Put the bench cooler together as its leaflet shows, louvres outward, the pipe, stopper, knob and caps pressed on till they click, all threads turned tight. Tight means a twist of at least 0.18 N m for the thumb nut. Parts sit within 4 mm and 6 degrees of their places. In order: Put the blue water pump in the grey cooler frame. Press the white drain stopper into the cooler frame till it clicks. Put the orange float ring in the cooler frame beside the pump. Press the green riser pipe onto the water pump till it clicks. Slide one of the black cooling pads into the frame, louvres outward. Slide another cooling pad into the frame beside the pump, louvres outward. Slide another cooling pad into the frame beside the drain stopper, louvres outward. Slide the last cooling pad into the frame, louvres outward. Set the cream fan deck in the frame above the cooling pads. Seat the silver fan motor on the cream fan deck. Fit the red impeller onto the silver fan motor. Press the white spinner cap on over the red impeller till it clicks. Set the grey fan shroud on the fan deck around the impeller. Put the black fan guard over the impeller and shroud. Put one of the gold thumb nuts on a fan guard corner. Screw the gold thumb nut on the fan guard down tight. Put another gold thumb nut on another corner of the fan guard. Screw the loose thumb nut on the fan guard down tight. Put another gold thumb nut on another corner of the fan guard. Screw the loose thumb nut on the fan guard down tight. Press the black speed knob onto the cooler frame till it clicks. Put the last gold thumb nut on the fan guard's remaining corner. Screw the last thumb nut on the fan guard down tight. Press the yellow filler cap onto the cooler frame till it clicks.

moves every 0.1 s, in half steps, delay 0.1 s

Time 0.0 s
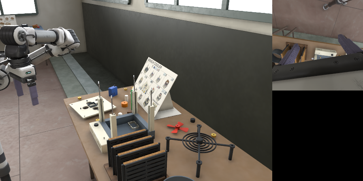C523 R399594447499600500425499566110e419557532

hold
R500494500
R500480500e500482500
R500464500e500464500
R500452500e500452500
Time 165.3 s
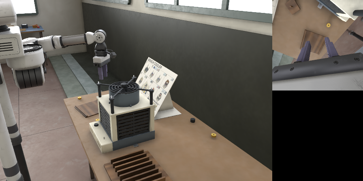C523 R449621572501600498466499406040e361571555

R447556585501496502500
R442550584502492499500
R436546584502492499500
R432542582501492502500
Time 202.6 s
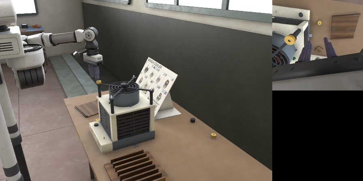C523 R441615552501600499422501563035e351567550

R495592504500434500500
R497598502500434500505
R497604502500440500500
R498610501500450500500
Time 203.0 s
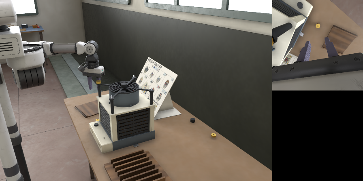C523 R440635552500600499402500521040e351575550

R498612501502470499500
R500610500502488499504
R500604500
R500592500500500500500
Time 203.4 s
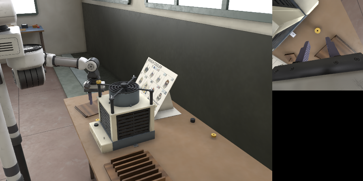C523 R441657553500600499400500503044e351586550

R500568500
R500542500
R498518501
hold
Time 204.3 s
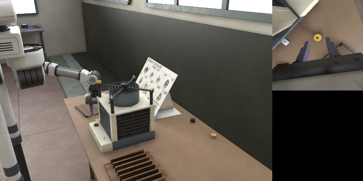C523 R441671552500600499400500503044e353591550

R500534500
R500544500
R500540500
R500528500500500500470
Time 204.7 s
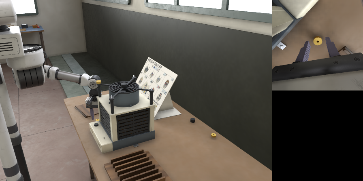C523 R441679552500600499400500503044e354596549

R498514501
hold
R500500500
hold
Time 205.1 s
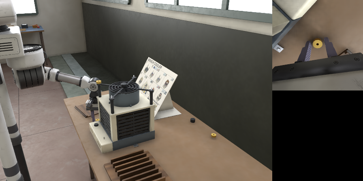C523 R441681552501600499400501503024e354596549

hold
R500498500
R500486500
R500470500
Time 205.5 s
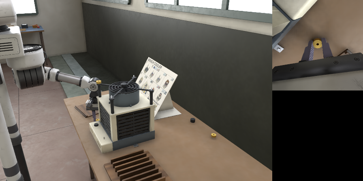C523 R441680552501600499400501503023e354596549

R501444502e491474502
R501420502e488464501
R500400500e488452501
R500390500e490444503
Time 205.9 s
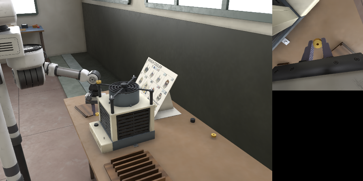C523 R441665553501600499400501503023e352589550

R501386502500498500500
R504388502500494500500
R505390503500478500500
R505392503498460501500
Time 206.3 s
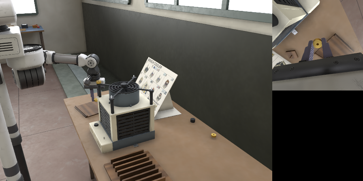C523 R441642553501600500400501496023e351576550

R507394505498446501500
R508398507500438500500
R509404508500434500500
R509412508500432500500
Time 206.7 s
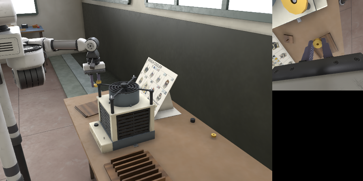C523 R442621554500600499410500456023e352565550

R511418511499432498500
R516424513500434500500
R522434518500438500500
R529448518500442500500
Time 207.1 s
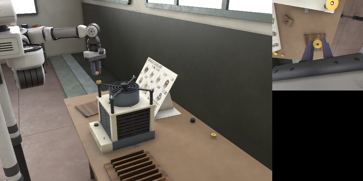C523 R445605557500600499440499420023e356554550

R535464508500448500500
R536476494500452500500
R540488473500446500500
R541496455500440500500
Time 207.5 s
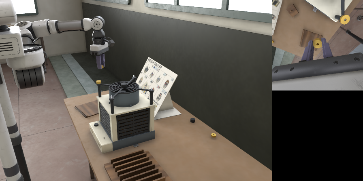C523 R453599556500600499474499404023e363547550

R538504442502436499500e533488507
R533506438502434499500e533504512
R530508435499432498500e531502511
R528510435499432498500e534506511
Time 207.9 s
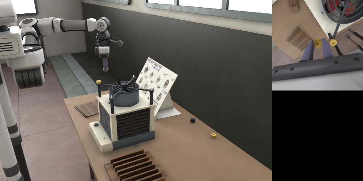C523 R460600544500600499520499402023e370545552

R526512433500432500500e537506512
R525514432498432501500e541516516
R525512432498432501500e543500509
R524514430500432500500e546502510
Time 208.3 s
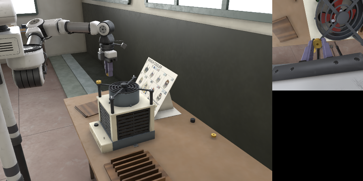C523 R465603530500600499563499422023e378546555

R523512426500432500500e547502508
R525512422499432498500e555496505
R524512417500434500500e562500505
R523510413500434500500e570496501
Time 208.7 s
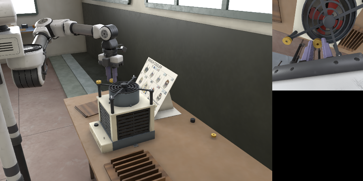C523 R470605515500600499592500460023e390546556

R518504410500438500500e572504501
R512498412500444500500e568494495
R502490422499454498500e553494494
R494484434499464498500e543504497
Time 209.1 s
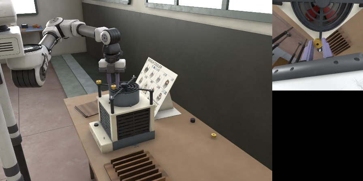C523 R472605497500600500600500498023e403545555

R489488450498478501500e531512501
R490500467498490501500e522504498
R494512482
R497518492500498500500
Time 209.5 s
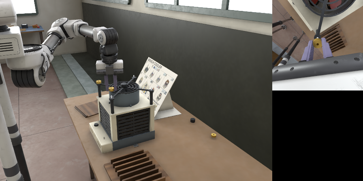C523 R470605489499600499600501509023e408546555

R499514498
hold
hold
hold
R503506500
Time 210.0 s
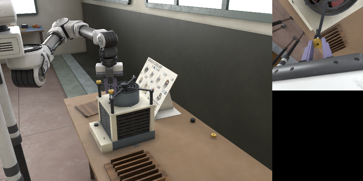C523 R470607489499600499600501509023e408546555

R503514500
R501516502
R498514501
R500512500
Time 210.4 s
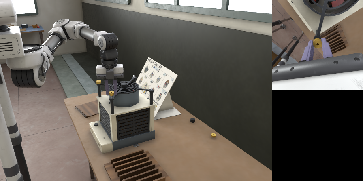C523 R470609489499600499600501509023e409547555

R500510500
R500506500
hold
R500500500
